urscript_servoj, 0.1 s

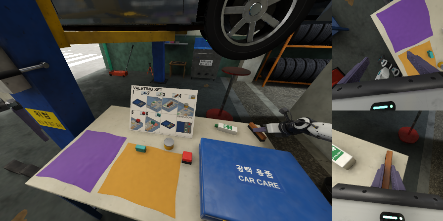R joints 78 71 -111 55 -53 24 -29, 572 -661 35, 64 -8 -76, -13 -99 0, 21. L joints 112 74 -87 109 -76 110 -92, 379 380 289, 0 0 -100, 77 -64 0, 128. Torso joints 375. Base. Camera 156 -12 559, 80 -11 -59, -13 -99 0
servoj([1.3629, 1.2460, -1.9288, 0.9524, -0.9258, 0.4203, -0.5054]) # right
rq_move(213) # right
servoj([1.9540, 1.2991, -1.5209, 1.9038, -1.3233, 1.9259, -1.6124]) # left
rq_move(0) # left
set_torso([0.375])
set_base([0.000, 0.000, 0.0000])

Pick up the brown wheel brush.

servoj([1.3823, 1.2536, -1.9381, 0.9643, -0.9460, 0.4263, -0.4864]) # right
rq_move(255) # right
set_base([0.000, 0.000, -0.0001])
